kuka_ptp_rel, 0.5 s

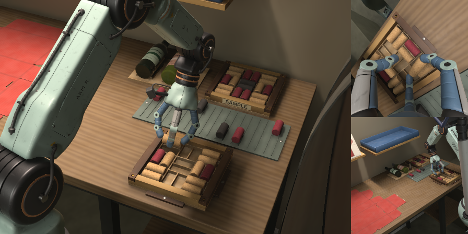R joints 22 39 91 0 70 -28, 398 -179 71, -41 12 -91, 91 11 -39, 55, tips 0 -35 146, 31 17 147, -31 18 147. Torso joints 292. Base. Camera -543 -395 915, 76 17 -62, 24 -97 3

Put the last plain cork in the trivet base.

PTP_REL {A1 3.39, A2 -2.56, A3 4.92, A4 7.47, A5 -4.60, A6 3.30}
GRIP(39.5)
SET_middle({middle_x 1.0, middle_y 0.4, middle_z 0.6})
